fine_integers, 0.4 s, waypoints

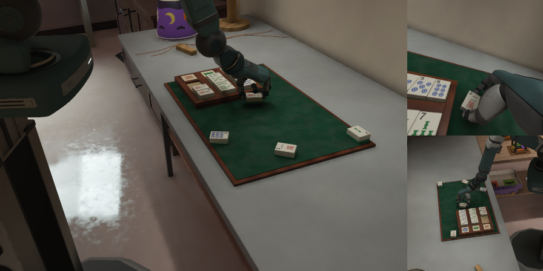R 557 252 907, 0 33 -95, 100 1 0, 25, tips 15 18 124, 15 74 125, 7 44 71. Base. Camera 489 -762 1412, -7 84 -53, 100 5 -6
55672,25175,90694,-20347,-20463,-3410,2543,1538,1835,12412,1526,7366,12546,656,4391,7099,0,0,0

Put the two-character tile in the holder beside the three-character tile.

49723,28157,94885,-18997,-21942,-3703,1032,1525,3008,12231,1620,6328,12366,657,4397,6660,24,0,-3
